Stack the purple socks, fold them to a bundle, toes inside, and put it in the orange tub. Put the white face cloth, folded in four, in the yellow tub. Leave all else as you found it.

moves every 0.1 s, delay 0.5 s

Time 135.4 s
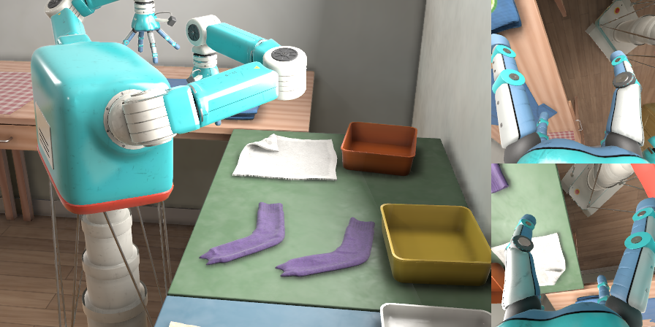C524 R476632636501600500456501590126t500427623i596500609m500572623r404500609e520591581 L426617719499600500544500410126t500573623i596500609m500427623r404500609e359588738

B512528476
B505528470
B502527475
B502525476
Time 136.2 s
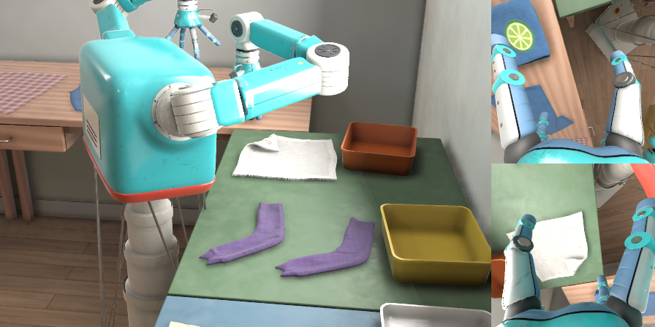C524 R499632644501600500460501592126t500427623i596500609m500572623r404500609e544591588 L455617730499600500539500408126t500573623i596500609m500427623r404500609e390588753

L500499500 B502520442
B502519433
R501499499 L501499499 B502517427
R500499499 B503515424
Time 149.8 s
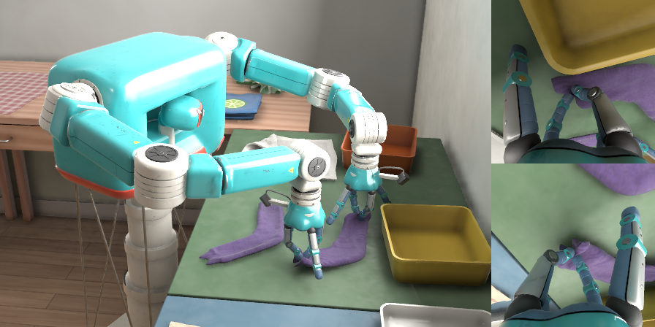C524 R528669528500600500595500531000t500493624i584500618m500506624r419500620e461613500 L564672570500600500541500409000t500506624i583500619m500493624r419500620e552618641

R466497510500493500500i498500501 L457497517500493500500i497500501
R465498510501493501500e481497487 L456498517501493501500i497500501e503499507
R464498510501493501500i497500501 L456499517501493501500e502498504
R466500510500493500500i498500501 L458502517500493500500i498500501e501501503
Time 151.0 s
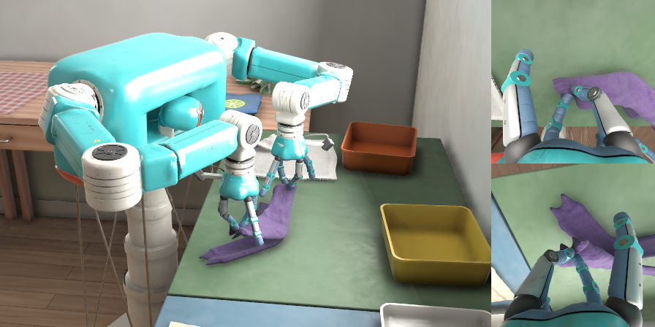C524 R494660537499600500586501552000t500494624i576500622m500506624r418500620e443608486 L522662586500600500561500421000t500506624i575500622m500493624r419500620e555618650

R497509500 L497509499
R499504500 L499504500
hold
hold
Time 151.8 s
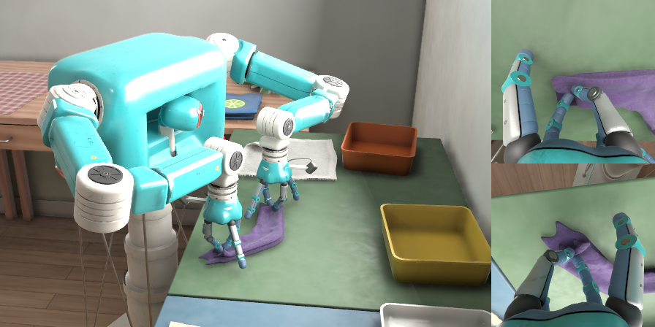C524 R486674540499600500585501553000t500494624i575500622m500506624r418500619e439617486 L515677588500600500562501422000t500506624i575500622m500493624r419500620e553627649

R499501500t500478500i516500490m500522500r492500494 L496501504t500519500i512500493m500482500r488500491
Rt500476502i512500491m500527502r492500494 L495500506500500499500t500521501i510500493m500478502r493500495
R498499500t500487501m500517502r495500495 L494499507t500512501i508500494m500486502r496500496
Rt500497500i504500497m500506500 L495497507t500503500i506500495m500494501r496500496
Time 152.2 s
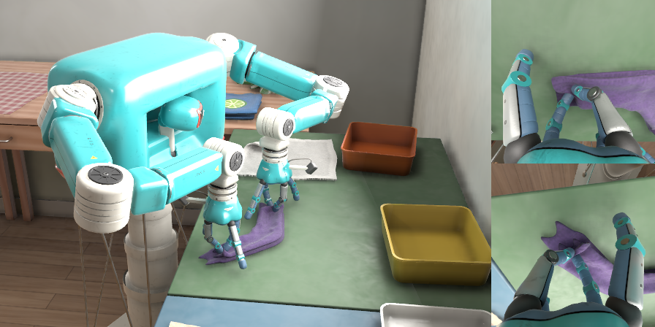C524 R486675540499600500585501553000t500493624i576500622m500506624r417500619e439617486 L515677588500600500562501422000t500506624i576500622m500493624r419500620e553627649

R499499500500499500500r498500498 L495493506m500499501
R499499500m500499500 L496482504t500499500
Rt500504499i498500501m500494499r498500498 L499471503
R498499500t500508498i496500504m500488497r501500501 L504468507500496500500i502500498
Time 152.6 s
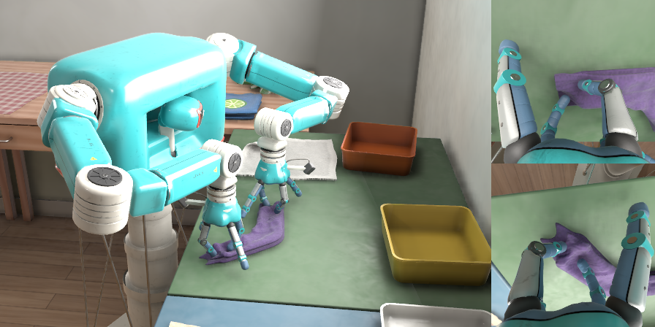C524 R486676539500600500585500553035t500474623i592500612m500522623r407500611e438617485 L513678589500600500562500421029t500522623i590500613m500480622r408500612e553628650

R499500500i495500504m500490497r504500503 L510469514500491500500e510475514
R499501500t500497501i502500498m500505501r497500497 L520474528500484501500e514471534
R499501501 L529479539500477501500e513477551
R500500501 L534483545500474500500e508483559
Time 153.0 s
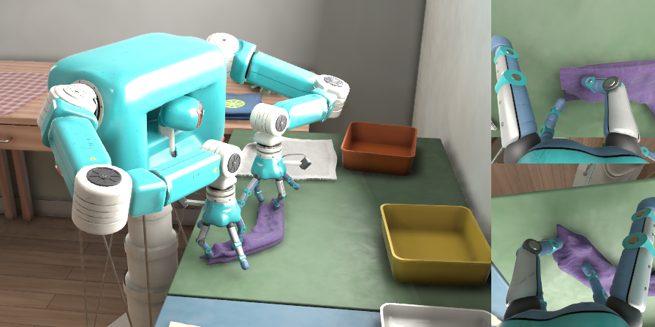C524 R486676539500600500584500554044t500471623i596500608m500529623r406500611e438617485 L512675592500600500562499422038t500526623i595500610m500474623r404500609e553627651

R500500501 L535484547500473500500
Rm500504501 L535483547500473500500
L533484544501474500500
Rm500504502 L527487536501479500500
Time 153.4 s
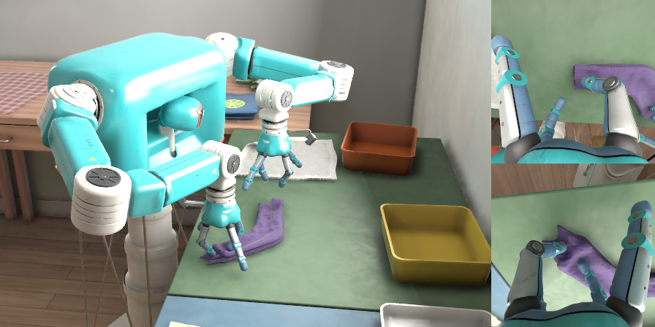C524 R486676539500600500584500554030t500477622i593500612m500520621r409500613e438618485 L516662598500600499572499431038t500526623i594500610m500474623r404500608e557616658

L519490526500484500500
Rm500504502 L510494514500492500500
hold
hold
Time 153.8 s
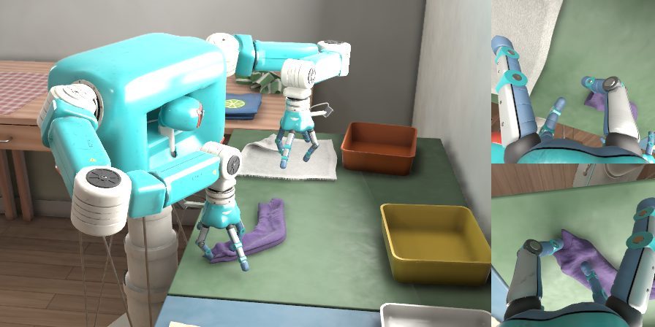C524 R486677539500600500584500554041t500472623i596500608m500527622r404500609e438618485 L532655618500600499594499465038t500526623i594500610m500474623r404500608e559609686

hold
Rm500504501
hold
Rm500505501 L500499500
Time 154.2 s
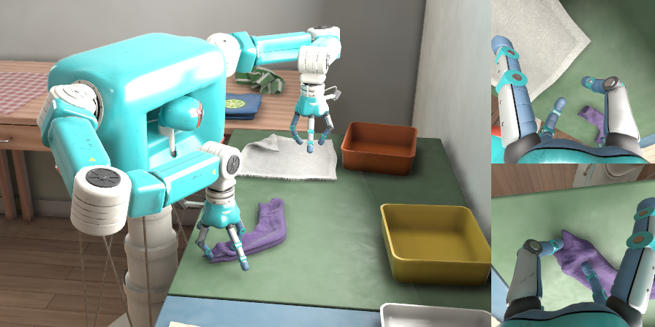C524 R486676539500600500584500554042t500472623i596500608m500528623r404500609e437618485 L540651630500600499599500488038t500526623i594500610m500474623r404500608e554603701

hold
L500499500
hold
Rm500504502
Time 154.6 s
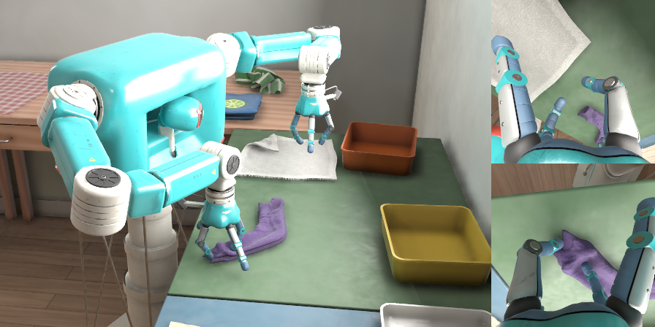C524 R486676539500600500584500554043t500472623i596500608m500528623r404500609e437618485 L540651630500600500599500488038t500526623i594500610m500474623r404500608e555603701

hold
Rt500505500m500496501
R501500501m500495500
R502500501t500505500m500494500
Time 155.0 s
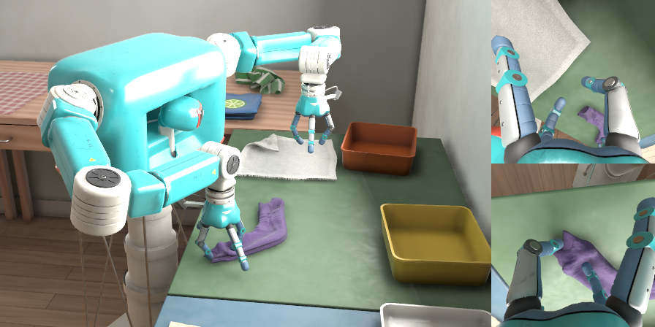C524 R486676539500600500584500554044t500472623i596500608m500529623r404500609e437618485 L541652630500600500599500488038t500526623i594500610m500474623r404500608e555603701

R502500501t500505500m500494500
R501500502t500505500m500495500
R501501502t500505500m500495500
R502502502t500505500m500495500
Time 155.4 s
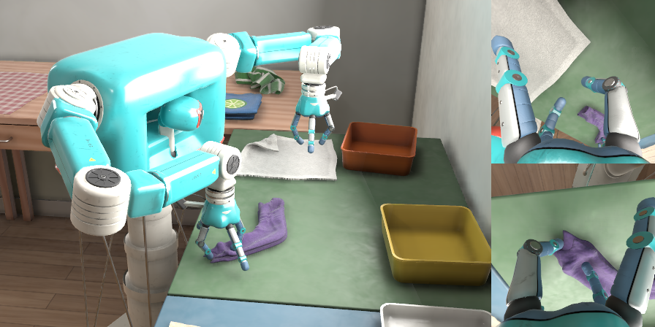C524 R486676539501600500584500554042t500473623i596500608m500528623r404500609e437618485 L541652630500600500599500488038t500526623i594500610m500474623r404500608e555603701

Rt500505500m500496500
R501501501t500505500m500496501
R501502501t500505500m500497501
R502502502t500505500m500497501
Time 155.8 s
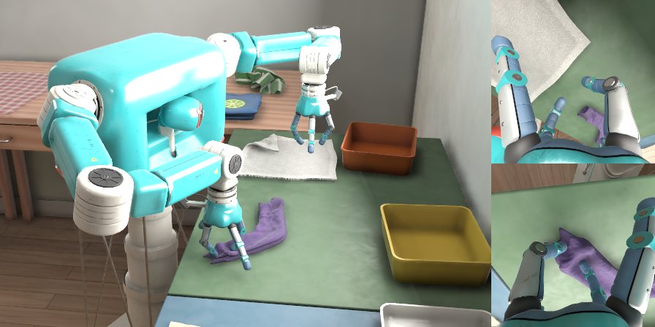C524 R487676540500600500584500554029t500479623i596500608m500521623r404500609e439618486 L541652630500600500599500488038t500526623i594500610m500474623r404500608e555603701

Rt500505500m500497501
R501502501t500505500m500497501
R501502502t500505500m500497501
R502502502t500505500m500497501
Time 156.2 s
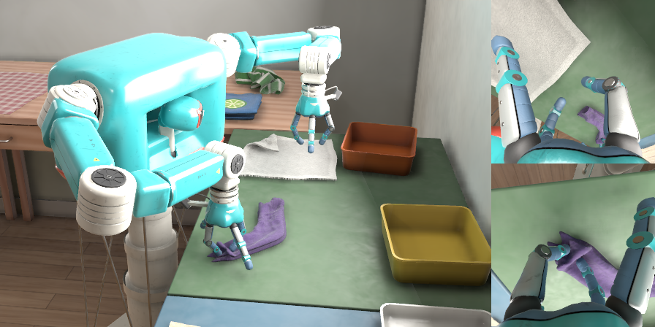C524 R488677540501600500584500554017t500485623i596500608m500515622r404500609e440618486 L541652630500600500599500488038t500526623i594500610m500474623r404500608e555603701

Rt500503500m500497501
R501503501t500501499m500496501
R501503501t500515491i498500502m500484490r502500502
Rt500527481i497500503m500470475r504500503
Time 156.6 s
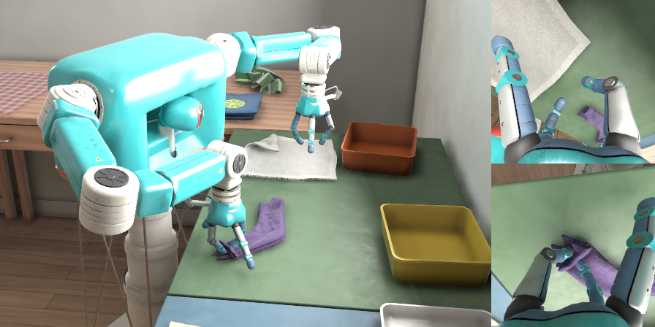C524 R489677541501600500584500554005t500491623i596500608m500510622r404500609e441619487 L541652630500600500599500488038t500526623i594500610m500474623r404500608e555603701

Rt500535470i495500504m500462459r505500504
Ri495500504r505500504
Rt500533471i495500504m500462460r505500504
R500499500i495500504r505500504
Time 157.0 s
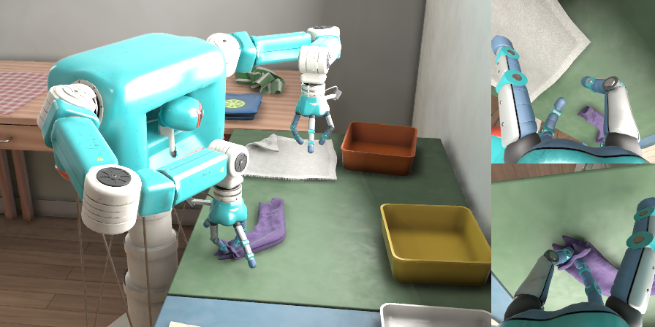C524 R490676542500600500584500554003t500492625i596500608m500508623r404500609e442619487 L541652630500600500599500488038t500526623i594500610m500474623r404500608e555603701

R500497501499499501500i494500504r506500504
R501495502498498501500i494500504r506500504
R503488504497496502500i494500504r506500503
R504480506497494504500i494500503r506500503 L499499500
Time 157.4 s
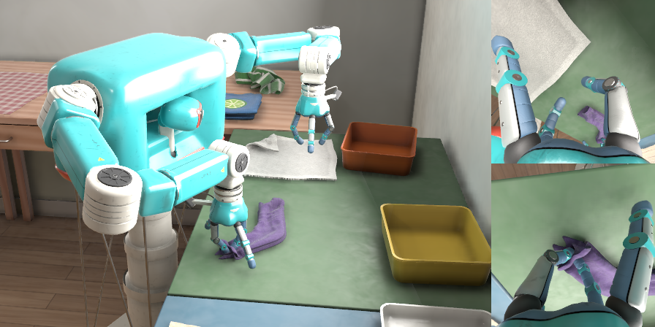C524 R490677542500600500584500554001t500493624i591500612m500507623r409500613e442619487 L541652630500600500599500488038t500526623i594500610m500474623r404500608e555604701

R507476508496492505500i494500503r506500503
R509476510494491506500i495500503r505500503
R511479513494490507500i495500502r504500502
R513482515494490508500
